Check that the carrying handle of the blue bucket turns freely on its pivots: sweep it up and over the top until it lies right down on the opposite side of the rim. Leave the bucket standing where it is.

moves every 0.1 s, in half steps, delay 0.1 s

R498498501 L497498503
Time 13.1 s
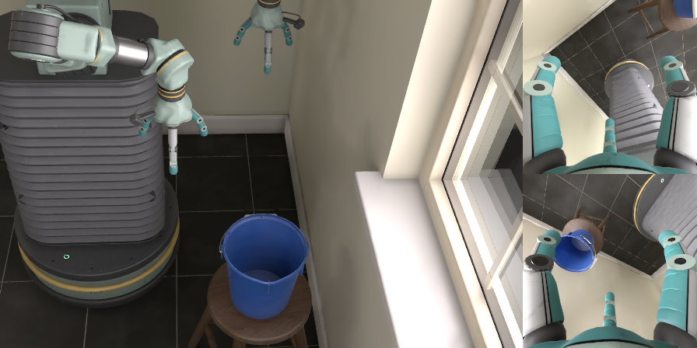C546 R469784545499600500491500600142t500418647i571541647m429541647e410694520 L523783639500600500509500400142t500582647i571459647m429459647e483724698

hold
hold
hold
R497496503
L498496501
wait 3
R501498502t500501500i499500500m501500500
R507500502499506498500t500509500i492496500m508496500
R520504503499512498500t500512500i490494500m510494500
R537508506498520499500t500511500i491494500m509494500e549502502
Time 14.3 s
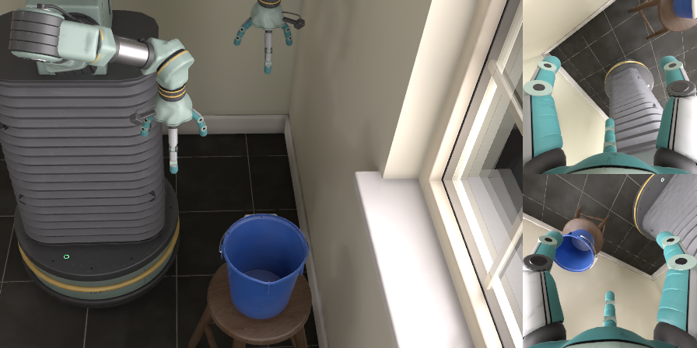C546 R470784545500600500492500600136t500424647i566538647m434538647e411694520 L523783639500600500509500400142t500582647i571459647m429459647e483724697

R552512507498530499500t500508499i491495499m509495499e568508503
R570516511497538497500t500506500i491495500m509495500e583510505
R580518510497544497500t500505500i491495500m509495500e592516506
R587520512496548495500t500506500i490494500m510494500e597516511
R589520511497550497500t500507500i491494500m509494500e598520513 L497498503
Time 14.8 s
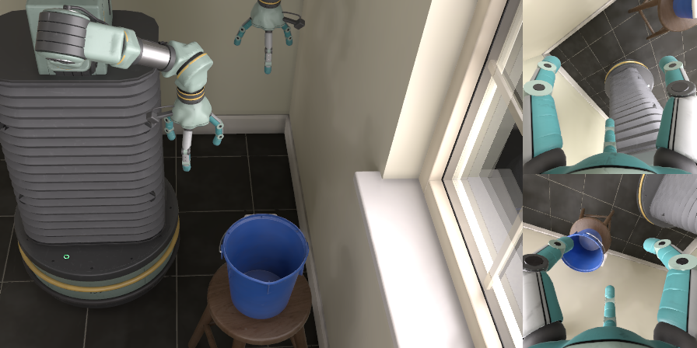C546 R481787546500600498514502599106t500436647i552530647m448530647e422695521 L523783639500600500509500400142t500582647i571459647m429459647e483724697

R589522511494550495500t500508500i496498500m504498500e597520519
R591522511494550495500t500508500i496498500m504498500e595526518
R591522513494550495500t500505500i499500500m501500500e592534516
R591522513496550495500i490494499m510494499e590540515
R589522511496550495500t500499500i499499500m501499500e588544516
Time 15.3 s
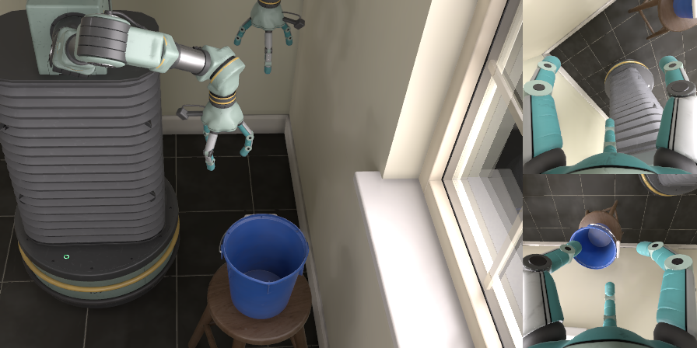C546 R499792548501600494545505589088t500447647i544526647m456526647e440699524 L523783639500600500509500400142t500582647i571459647m429459647e483724698

R589522511496550495500t500503500i495497500m505497500e587546518
R591520511496550495500i503502500m497502500e585548521
R589520511496550495500e582550524
R581518512496544495500i503502500m497502500e574548526
R570516511497538497500e566544524
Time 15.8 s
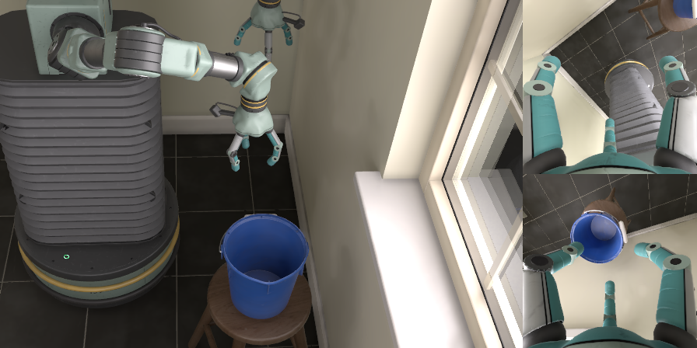C546 R517796549501600491572505569082t500450647i542524647m458524647e456706527 L523783639500600500509500400142t500582647i571459647m429459647e483724698

R552512507497530497500e551538518
R537508506499522498500e537530514
R520504504499514498500e523520508
hold
hold
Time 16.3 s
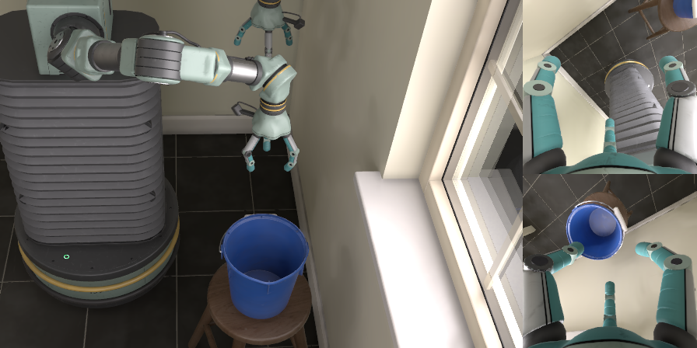C546 R526799550501599490583505556084t500450647i543525647m457525647e464713531 L523783639500600500509500400142t500582647i571459647m429459647e483724698

hold
R498496501
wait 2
R498502501e505510503 L496504501e501510496
R498512501e505520503 L496514501e501520496
R499528502e506536505 L496530501e501536496
R499544502e506550505 L499544502e501552496
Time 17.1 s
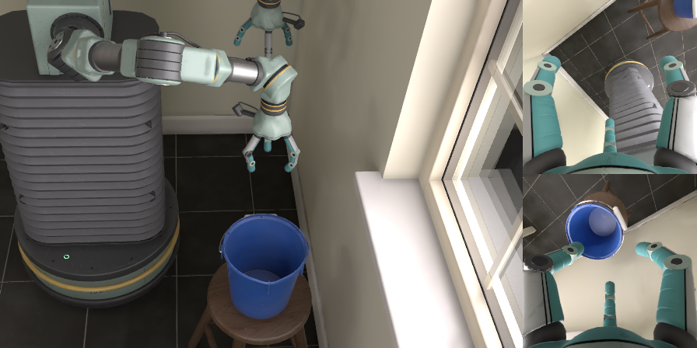C546 R526800550501599490583505555084t500450647i543525647m457525647e465714531 L523784639500600500509500400142t500582647i571459647m429459647e483724698

R499558502e507562504 L499558502e503564495
R496568501e509568502 L499568502e503570497
R496566501e507568502 L496566501e503568497
R496562501e507566502 L496562501e503566497
R496558501e505564503 L497558503e501564496
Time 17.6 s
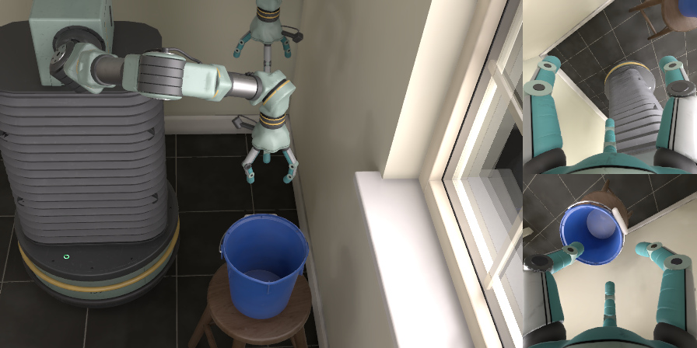C546 R526811550501599490583505555084t500450647i543525647m457525647e465724531 L523795639500600500509500400142t500582647i571459647m429459647e484735698

R497556503e505564503 L497558503e501564496
R499558502e505566503 L499558502e501564496
R499558502e505566503 L498560501e501564496
R498558501e505564503 L498558501e501564496
R498554501e505562503 L496556501e501562496
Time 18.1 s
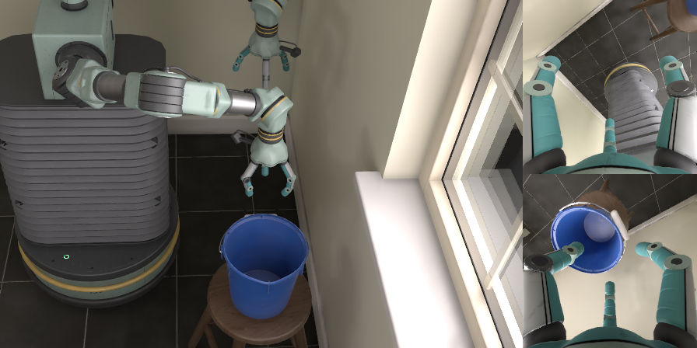C546 R526823550501599490583505555084t500450647i543525647m457525647e465736531 L523806639500600500509500400142t500582647i571459647m429459647e484747698

R498552501e505560503 L496554501e501562496
R499550502e505560503 L497552503e501560496
R499552502e505560503 L499552502e501560496
R499554502e505560503 L499554502e501562496
R496554501e505562503 L499554502e501562496
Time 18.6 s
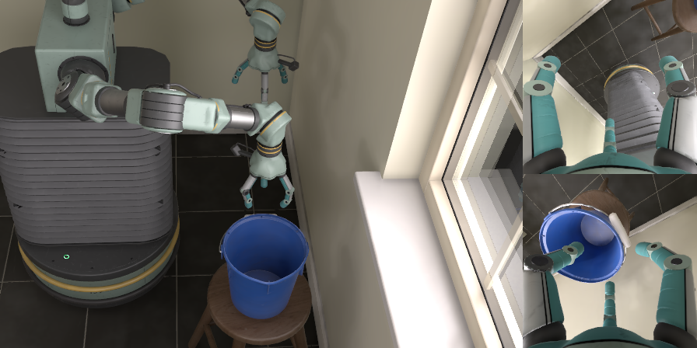C546 R526833550501599490583505555084t500450647i543525647m457525647e465747531 L523818639500600500509500400142t500582647i571459647m429459647e484758698

R496552501e503560503 L496552501e501560496
R496544501e501558504 L496544501e498556494
R498530501e501544504 L496532501e498542494
hold
hold
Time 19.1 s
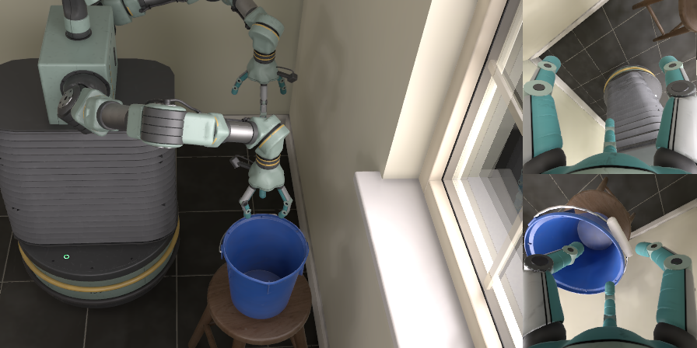C546 R526844550501599490583505555084t500450647i543525647m457525647e465757531 L523827639500600500509500400142t500582647i571459647m429459647e483768698

hold
hold
hold
R498506501
R498514501
R496532499
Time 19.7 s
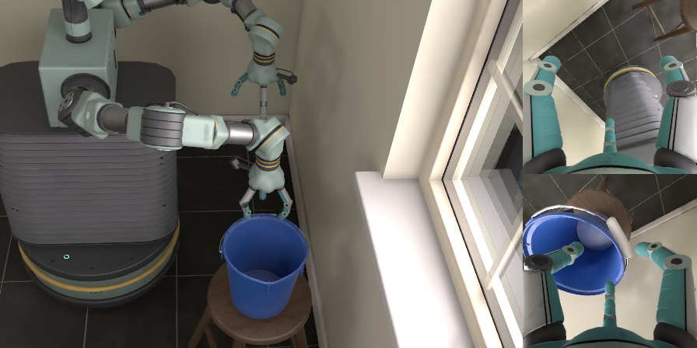C546 R526844550501599490583505555084t500450647i543525647m457525647e465758531 L523828639500600500509500400142t500582647i571459647m429459647e483769697

R496548499
R496566499
R498576501
R498580501
R499578498t500504500i496498500m504498500
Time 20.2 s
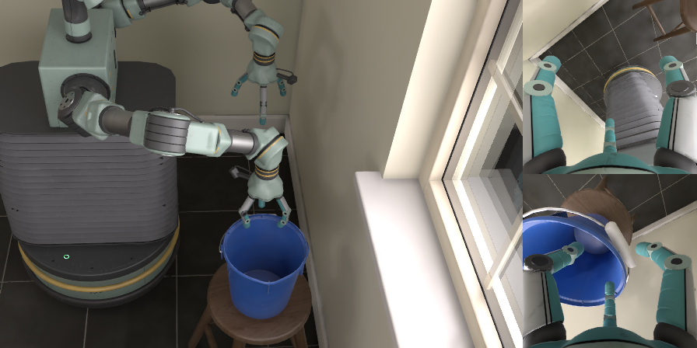C546 R526854550501599490583505555084t500450647i543525647m457525647e467763530 L523828639500600500509500400142t500582647i571459647m429459647e483769697

R497566497t500511494i490494493m510494493
R498554499t500512492i490494492m510494492
R498538499t500511490i489494488m511494488
R498526501t500507493i496497494m504498494
Rt500503497i496498494m504498494
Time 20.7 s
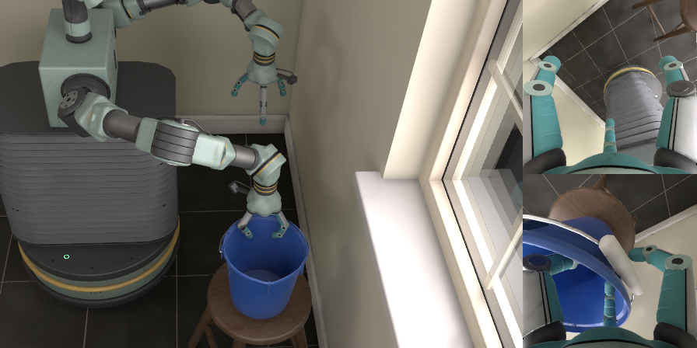C546 R526867549501599490583505555057t500463639i531518638m469518638e471769531 L523828639500600500509500400142t500582647i571459647m429459647e483769697

Ri498499497m502498497
R498498501t500500499i498499498
R498494499t500501498
R499490496t500503497
R498484494t500502501i497498499m503499499
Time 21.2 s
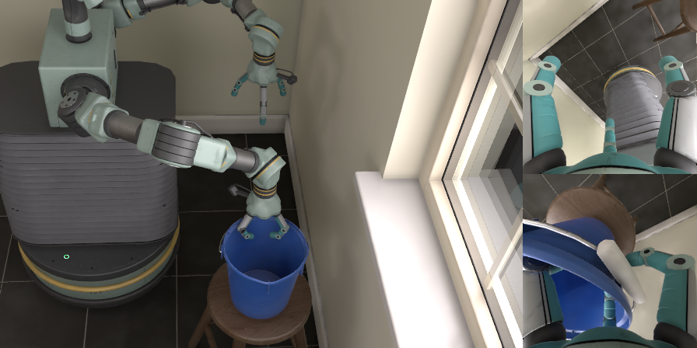C546 R526869549501599490583505555049t500466635i527516633m473515633e472770531 L523828639500600500509500400142t500582647i571459647m429459647e483769698

R499476496t500504501i493496497m508496497
R498468499t500501499i501500500m500501500
R499460502m498501501
R497452503e491486498
R499442502
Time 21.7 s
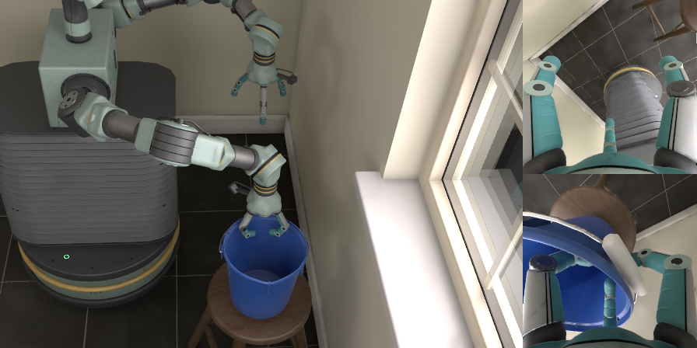C546 R526865549501599490583505555043t500469633i526515632m475515632e470768530 L523828639500600500509500400142t500582647i571459647m429459647e483769698

R498434501i501501500
R498428494i501501500
R499422488
R500420477502502499500
R500420466
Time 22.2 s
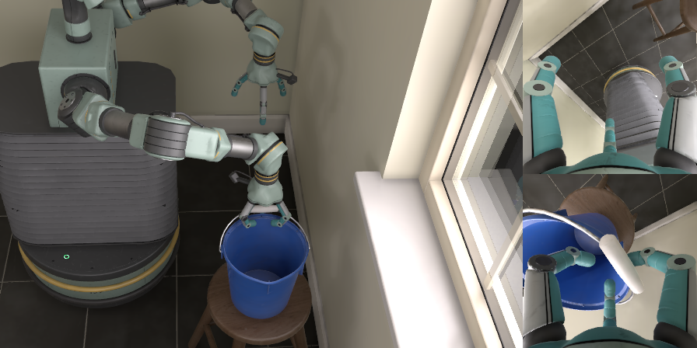C546 R526853548501599490583505555046t500469633i528516633m474515633e466763529 L523828639500600500509500400142t500582647i571459647m429459647e483769697

R501424456506502498500
R501428448506500498500i499500500
R501436441510500497500i499499500
R502442435510500499500
R501454433512500499500i499499500
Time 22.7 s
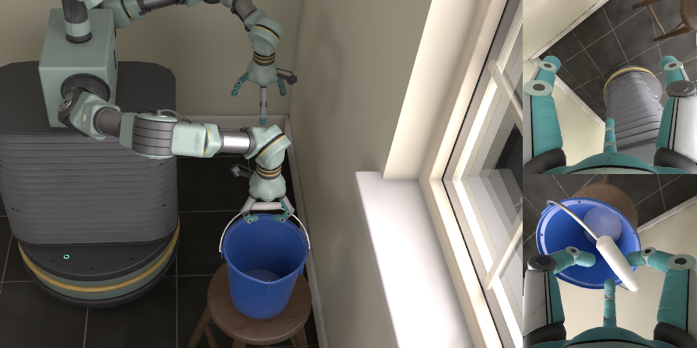C546 R527840540502600493584502555047t500469633i528517633m474515633e460760526 L523828639500600500509500400142t500582647i571459647m429459647e483769697

R501462433512500499500
R501472439510500497500
R501480448508500498500
R500488465506500498500
hold
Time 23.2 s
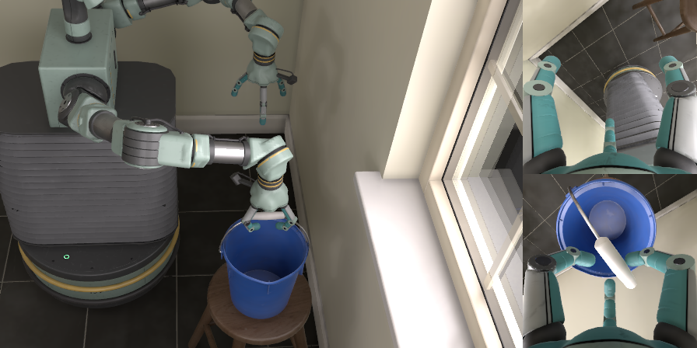C546 R527833528503600500584497555046t500469633i527516633m474515633e456762520 L523828639500600500509500400142t500582647i571459647m429459647e483769698

hold
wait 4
R497494503
R495492504
hold
hold
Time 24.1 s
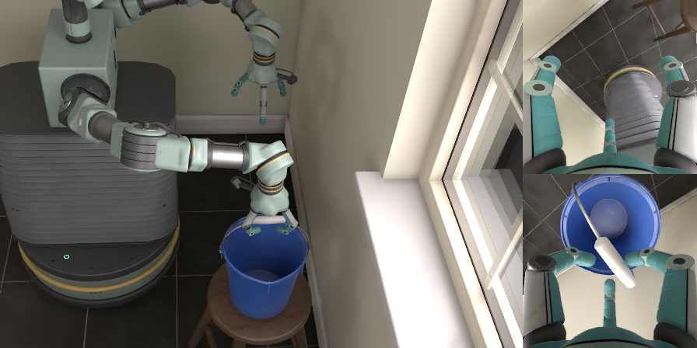C546 R527832525503600502584496555046t500469633i527516633m474515633e455763520 L523828639500600500509500400142t500582647i571459647m429459647e483769698

hold
hold
R498498492506496500500
R499500482515492500500
R500506466525492501500
R503510453532494501500
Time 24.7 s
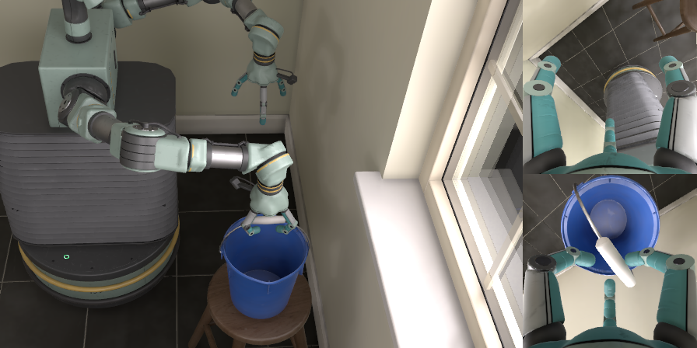C546 R527832525503600505583495556046t500469633i527516633m474515633e455764519 L523828639500600500509500400142t500582647i571459647m429459647e483769698

R504516443532496501500
R504524436529498500500e530572489
R503534434e534568494
R503544434508500498500e529562498
R502552437495500497500e523548501
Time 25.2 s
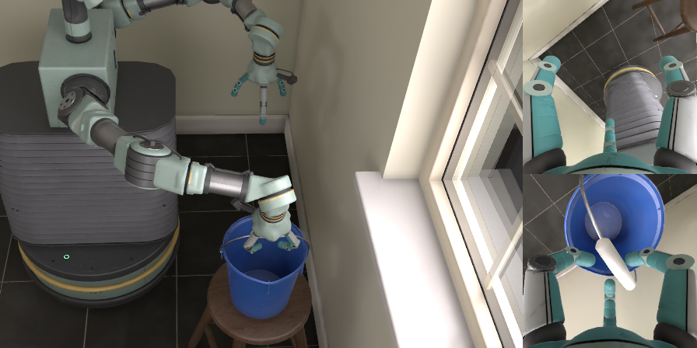C546 R528836515502597524581485556046t500469633i527516633m474515633e458774516 L523828639500600500509500400142t500582647i571459647m429459647e483769698

R502556445489500497500
R500560452482502497500 L499496502
R501562460482502495500
R499562469482502495500
R500562477484500496500
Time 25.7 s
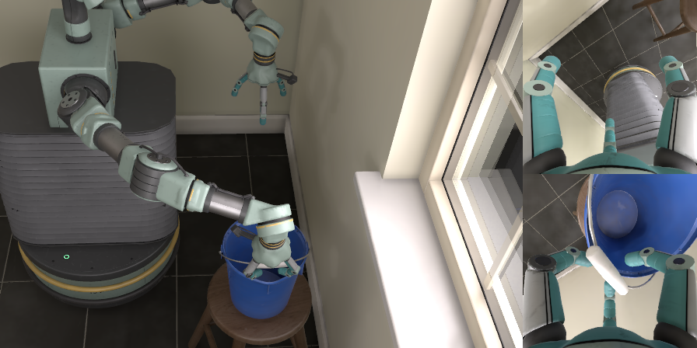C546 R529847504503598518581487557046t500469633i527516633m473515633e460782516 L523828639500600500509500400142t500582647i571459647m429459647e483769698

R499560484484500496500
R499556490486500496500
R498552494489502497500
R498548499491502497500m500501500
R498542501491502498500
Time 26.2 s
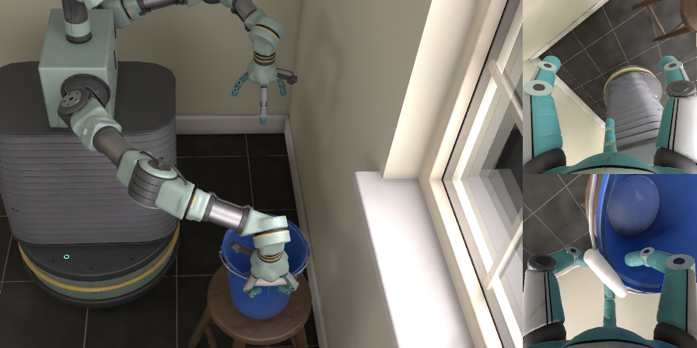C546 R530859500506599509581490558046t500469633i527516633m473515633e459785514 L523828639500600500509500400142t500582647i571459647m429459647e483769698

R498538501491500498500t500497502i504502504m495503504
R498526499t500493509i508504511m490506513e513504509
R499516496t500481513i516509512m479512514e514502511
Rt500477511i520512509m479512509e512498511
Rt500475505i520512504m482510502
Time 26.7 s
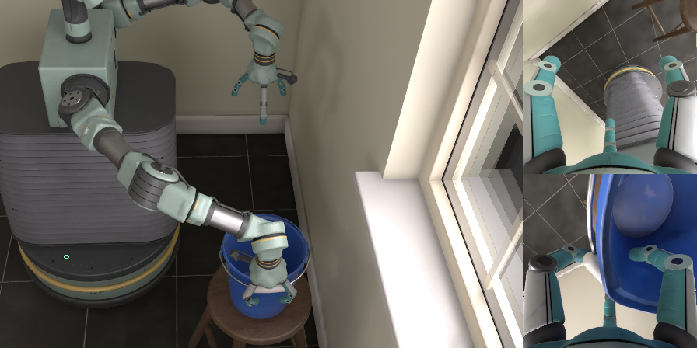C546 R530867499506600504581492558067t500460641i536520643m462522644e460787515 L523828639500600500509500400142t500582647i571459647m429459647e483769698

R498498501
hold
hold
hold
R496486499
R497474497
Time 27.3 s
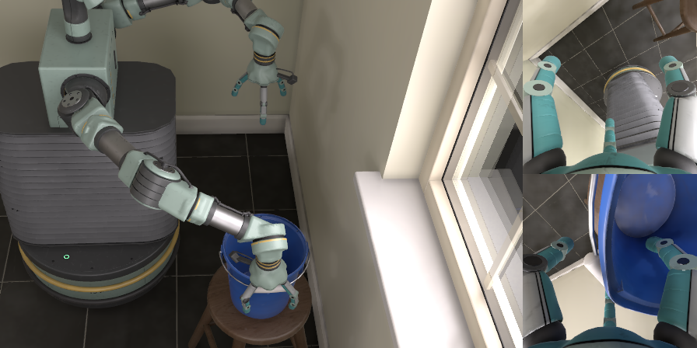C546 R530867499506600504581492558113t500436647i556532647m444532646e461786515 L523828639500600500509500400142t500582647i571459647m429459647e483769698

R497454497
R498434499t500497500i503502500m497502500
R496412501498502499500t500489500i510506500m490506500
R495394506496502499500t500486501i515508500m485509500
R495384510493502498500t500490501m488507500
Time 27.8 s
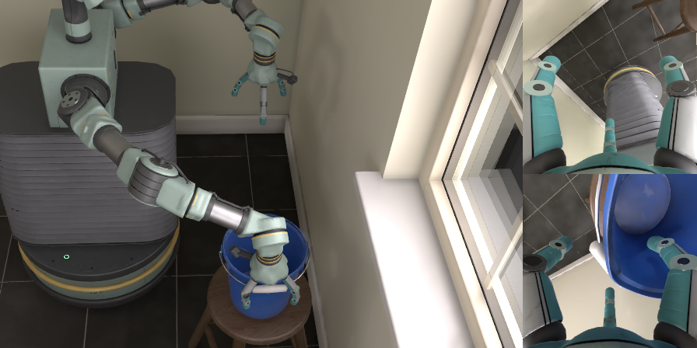C546 R530860498507600504581492558121t500431647i559534647m441534647e459783515 L523828639500600500509500400142t500582647i571459647m429459647e483769698

R496380514489500499500
R495384518487500500500t500496499i501501500
R495394518487500500500
R494416516489502499500
R495436512492502500500
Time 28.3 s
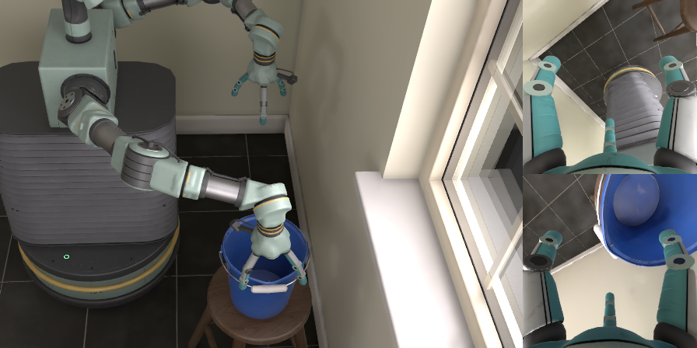C546 R530839500508600498582495558142t500419647i571541647m429541646e456772516 L523828639500600500509500400142t500582647i571459647m429459647e483769698

R496462507494502500500
R497478505
hold
hold
hold
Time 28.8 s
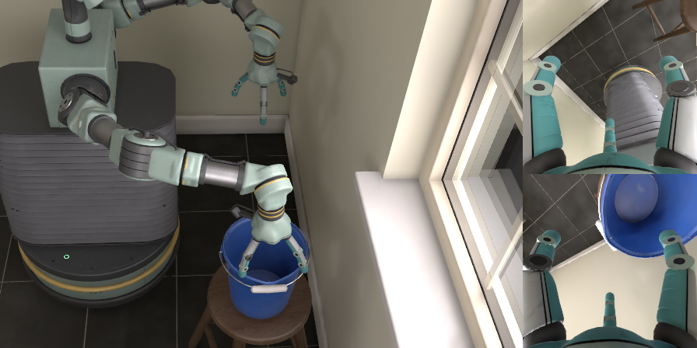C546 R529831501508599493582497557142t500418646i571541647m429541647e455767517 L523828639500600500509500400142t500582647i571459647m429459647e483769697

hold
hold
hold
hold
hold
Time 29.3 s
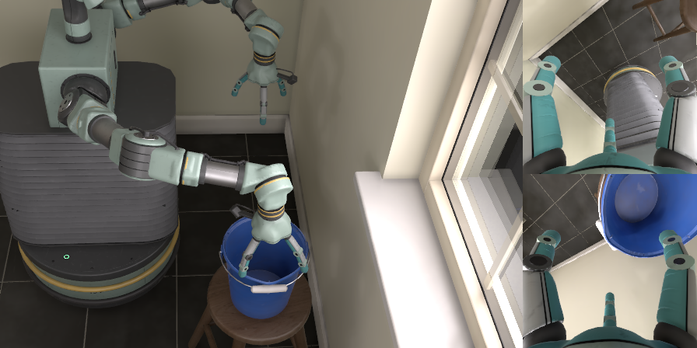C546 R529831501508599493582497557142t500418646i571541647m429541647e455767517 L523828639500600500509500400142t500582647i571459647m429459647e483769697

hold
hold
hold
hold
hold
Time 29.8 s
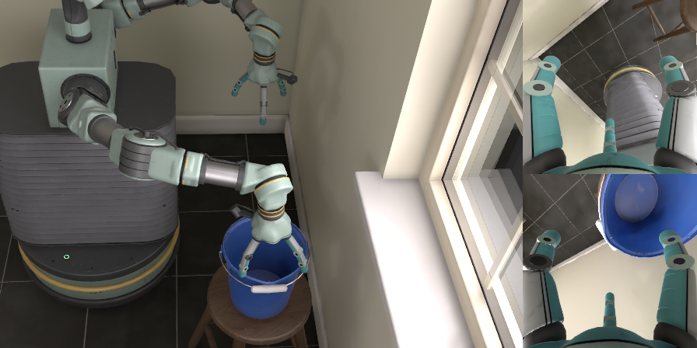C546 R529831501508599493582497557142t500418646i571541647m429541647e455767517 L523828639500600500509500400142t500582647i571459647m429459647e483769697

done
